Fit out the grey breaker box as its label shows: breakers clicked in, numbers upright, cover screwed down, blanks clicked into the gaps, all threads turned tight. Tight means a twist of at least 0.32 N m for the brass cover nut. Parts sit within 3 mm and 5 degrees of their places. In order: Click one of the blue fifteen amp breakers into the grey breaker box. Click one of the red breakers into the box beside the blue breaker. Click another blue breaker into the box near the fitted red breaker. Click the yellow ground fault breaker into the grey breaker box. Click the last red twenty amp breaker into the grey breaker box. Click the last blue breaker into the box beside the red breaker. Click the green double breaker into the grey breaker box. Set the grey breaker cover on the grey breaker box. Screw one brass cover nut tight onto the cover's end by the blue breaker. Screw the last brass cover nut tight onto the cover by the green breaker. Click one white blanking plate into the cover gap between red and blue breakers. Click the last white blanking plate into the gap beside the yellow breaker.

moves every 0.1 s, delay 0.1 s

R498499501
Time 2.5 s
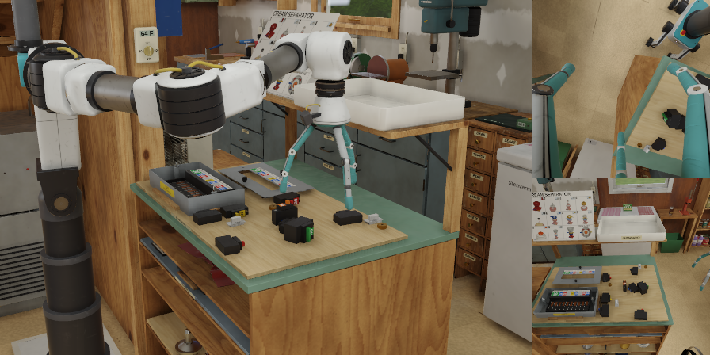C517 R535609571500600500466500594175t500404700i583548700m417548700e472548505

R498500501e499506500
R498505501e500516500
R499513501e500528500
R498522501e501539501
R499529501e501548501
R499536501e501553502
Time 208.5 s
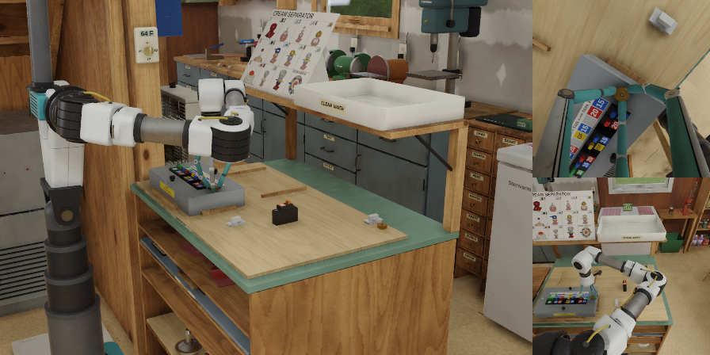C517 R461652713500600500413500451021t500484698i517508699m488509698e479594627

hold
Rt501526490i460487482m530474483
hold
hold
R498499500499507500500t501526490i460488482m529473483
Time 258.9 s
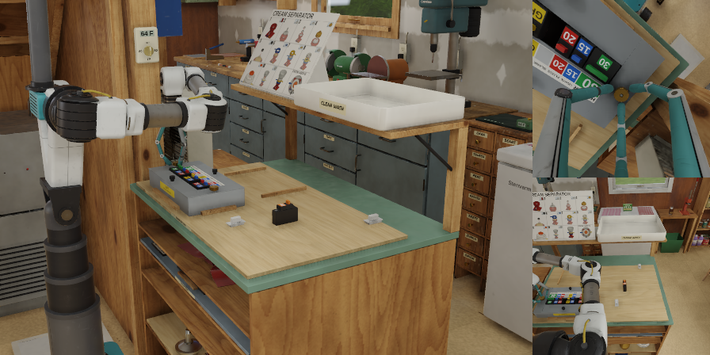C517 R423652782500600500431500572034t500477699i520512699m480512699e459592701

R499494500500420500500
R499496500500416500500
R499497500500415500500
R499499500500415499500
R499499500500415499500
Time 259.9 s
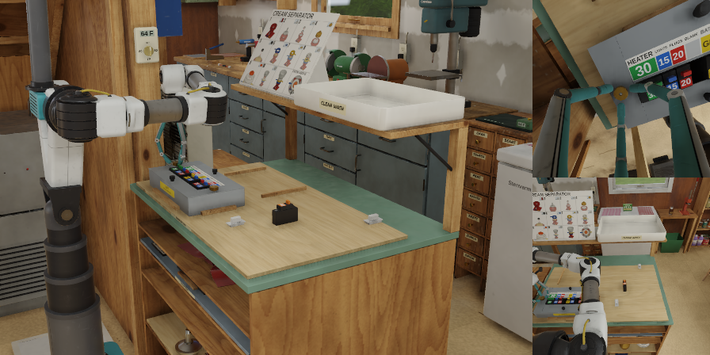C517 R423650781500600500481500402035t500476699i520512699m479512699e460587701

R499499501500414500500
R499499500500414500500
R499499500500415500500e501501499
R498499500500415500500
R498499500500415500500
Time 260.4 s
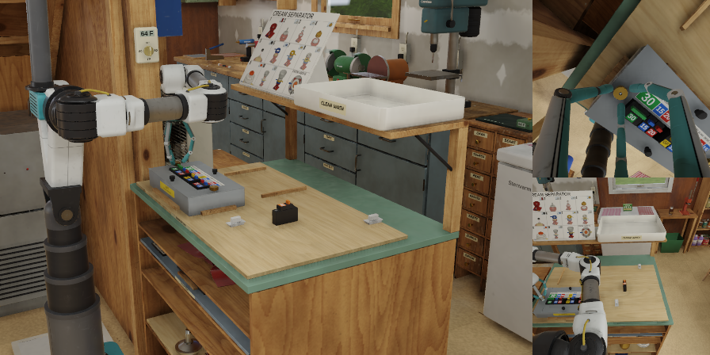C517 R423650781500600500580500440035t500476699i520512699m479512699e460586701

R498499501500415500500
R498500501500415500500
R499501501500414500500
R499502500500414500500
R499504500500414500500
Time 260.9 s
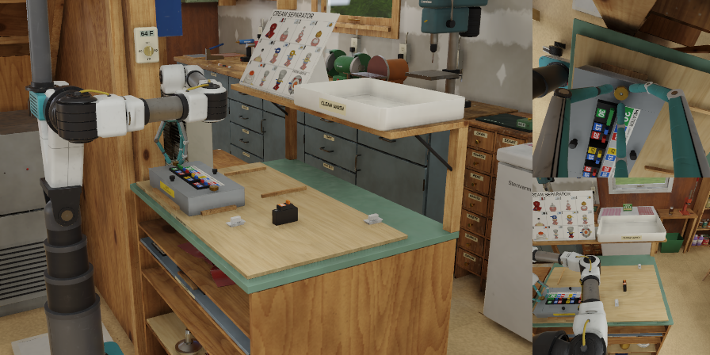C517 R423651782500600500589500546035t500476699i520512699m479512699e460585701

R499504500500415500500t500502500i498499500m502499500
R499504500500415500500t500508500i493496500m507496500
R499502501500419500500t500503500i499499500m502499500
R499500500500439500500t500505498i494496498m506497498
Rt500507497i489493496m510495496
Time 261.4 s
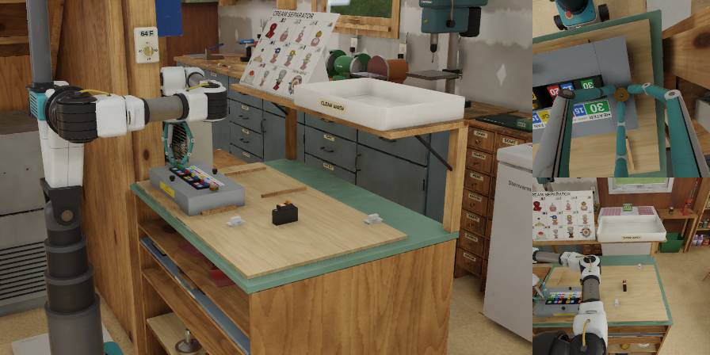C517 R423652782500600500510500599027t500481699i517510700m483510699e461585701

R498499500t500510497i486491495m513493496
Rt500505499i491493497m508496498
Ri492493497m508497498
hold
R499499500500503500500
R499499500500522500500
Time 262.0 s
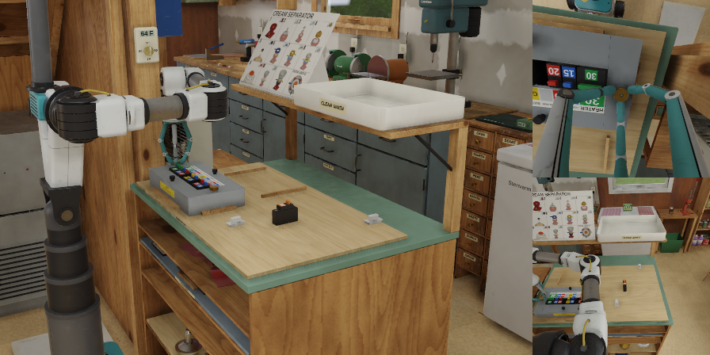C517 R423652782500600500489500599024t500482699i516510699m484508699e461584701

R499499500500544500500
R498499500500563500500
R498499500500572500500e499505501
R498499500500575500500
R498499500500576500500
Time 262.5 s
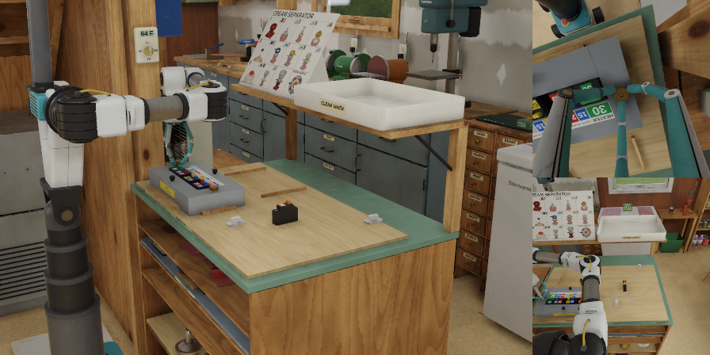C517 R423652782500600500550500587024t500482699i517508699m486510699e461585701

R499499500500577500500i490497497m506494498
R499499500500577500500
R499499501500577500500
R499499501500577500500i490497497m506493497
R499499501500578500500
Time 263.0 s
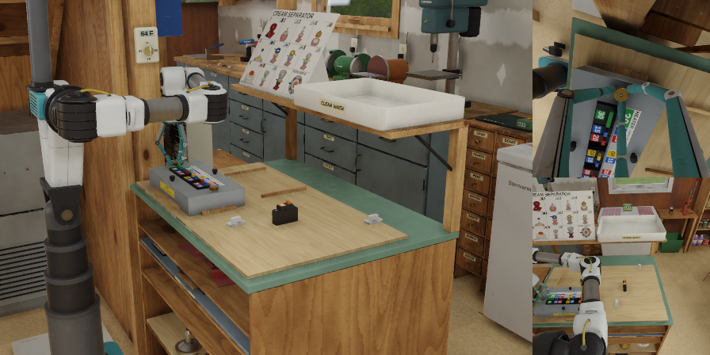C517 R423652782500600500599500515024t500482699i517508699m485510699e461586701

R499499500500578500500
R499499500500578500500
R499499500500575500500e499507501
R499499500500566500500
R499499500500554500500
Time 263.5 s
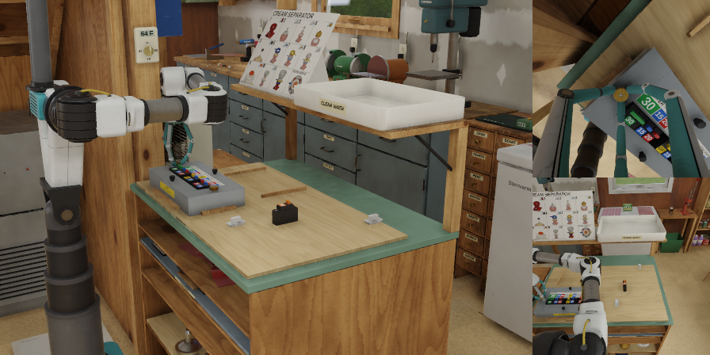C517 R423652782500600500565500424024t500481699i516509699m484509699e460587701

R498499500500545500500
R498499500500541500500
R499499500500539500500
R499499501499538500500
R499499501499538500500
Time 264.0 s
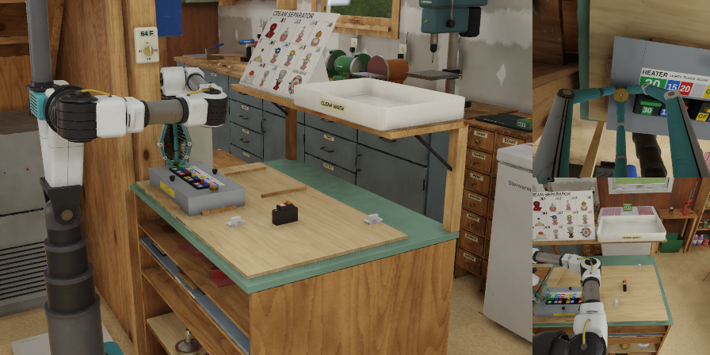C517 R423652782500600501501501400024t500482699i515509699m484509699e460589701

R499499501499538500500
R499499500500538499500
R499499500500538499500
R499499500500538499500
R499499500500538500500
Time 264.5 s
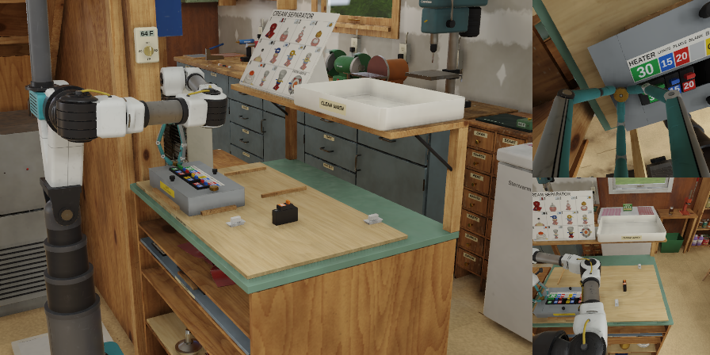C517 R423652782500600500457500410024t500482699i515509699m484509699e460589701

R499498500500538500500
R499498500500538500500i492498497m507493497
R499499500500538500500
R499499500500538500500
R499499501500538500500t500507498i490498497m508491496
